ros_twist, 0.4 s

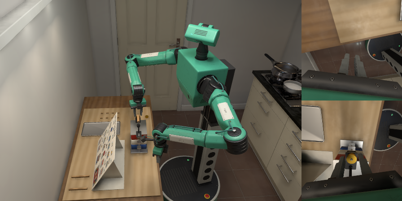R 448 -81 199, 0 0 -100, -100 -5 0, 35. L 439 397 242, 0 0 -100, -55 -83 0, 14. Base. Camera 760 1292 1308, -23 -79 -57, -96 27 2

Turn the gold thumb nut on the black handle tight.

right_twist: {linear: {x: -0.001, y: -0.001, z: 0.000}, angular: {x: 0.02, y: 0.01, z: 2.12}}
right_gripper: {position: 0.035}
left_twist: {linear: {x: 0.000, y: 0.000, z: 0.000}, angular: {x: 0.00, y: 0.00, z: 0.00}}
left_gripper: {position: 0.014}
cmd_vel: {linear: {x: 0.000, y: 0.000}, angular: {z: 0.000}}
